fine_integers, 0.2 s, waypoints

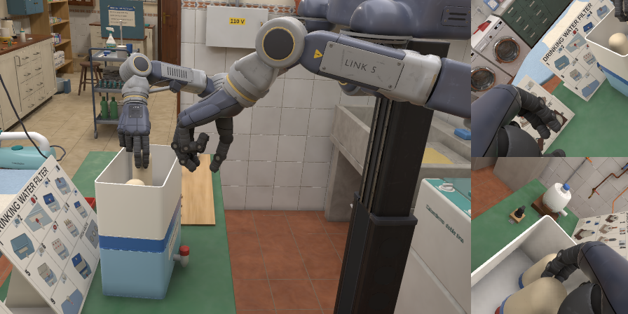R 534 -39 326, 0 0 -100, -8 100 0, 43, tips 15 17 124, 24 75 125, 6 74 125, -10 43 56, -22 42 51. L 391 325 470, 0 -1 -100, -94 35 0, 20, tips 15 -30 124, 24 -65 126, 6 -65 126, -10 -40 66, -21 -39 59. Base. Camera 418 972 740, -11 -92 -37, -99 10 6
53373,-3938,32640,-1257,31373,47,4255,1499,1689,12445,2408,7462,12540,628,7425,12531,-1002,4312,5572,-2205,4218,5068,39080,32494,47036,17916,-25720,70,1969,1522,-2984,12414,2428,-6455,12557,582,-6451,12578,-978,-3999,6610,-2138,-3871,5926,0,0,0

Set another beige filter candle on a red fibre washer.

53136,-3880,29652,-1259,31371,41,2852,1547,3437,12126,2335,6758,12434,616,6511,12307,-1014,4335,5562,-2153,4175,5096,39075,32433,47053,17932,-25682,30,1919,1443,-3018,12414,2438,-6499,12557,610,-6494,12576,-983,-4003,6608,-2116,-3862,5922,6,-25,-2
